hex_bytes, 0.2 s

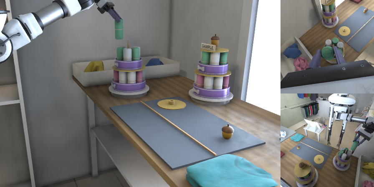R -108 72 1428, 66 75 -10, -13 -1 -99, 41. Base. Camera 449, 0 31 95, 100 0 0

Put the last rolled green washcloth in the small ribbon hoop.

7AA7BB83D800800800BA5800800800
